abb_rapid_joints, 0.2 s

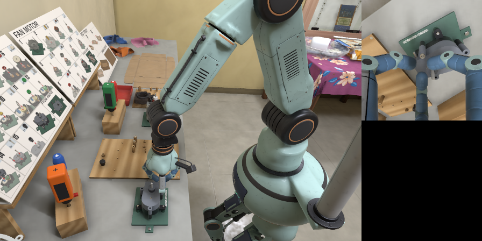R joints -13 15 127 -3 30 -16, 352 84 92, 0 0 -100, 85 52 0, 18, tips 0 -17 133, 15 8 133, -15 9 133. Torso joints 276. Base. Camera 357 527 671, -9 -80 -60, -100 5 8
MoveAbsJ [-12.9,15.3,126.9,-3.5,30.5,-15.7], vmax, fine, tool0;
g_MoveTo 17.9;
Set_thumb [0.0,-17.1,132.6];
Set_index [14.6,8.3,132.8];
Set_middle [-14.7,8.5,132.9];
Set_torso [276.3];
Set_base [0.0,0.0,0.0];

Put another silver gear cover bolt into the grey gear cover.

MoveAbsJ [-8.6,14.9,125.2,-2.2,32.4,-17.6], vmax, fine, tool0;
g_MoveTo 18.0;
Set_index [15.0,8.7,132.8];
Set_middle [-14.8,8.7,132.9];
Set_base [-0.1,0.0,0.0];
